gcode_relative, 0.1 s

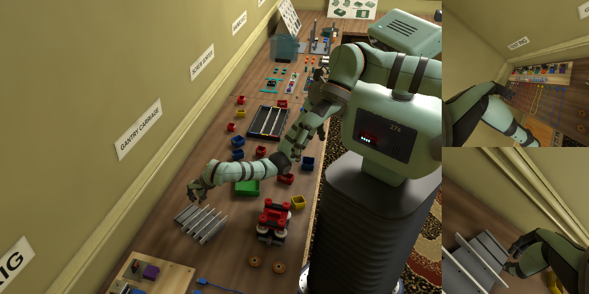R 525 -418 78, -1 0 -100, 19 -98 0, 16, tips 13 25 105, 20 53 105, 5 54 106. L 469 -9 513, 0 1 -100, -100 0 0, 81, tips 13 10 103, 18 -89 104, 3 -90 105. Base. Camera 1019 351 985, -51 -63 -59, -76 65 -4

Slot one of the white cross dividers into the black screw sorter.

T1 G91 G1 X8.6 Y6.7 Z-6.5 A0.3 B0.1 C-0.4 S16.3
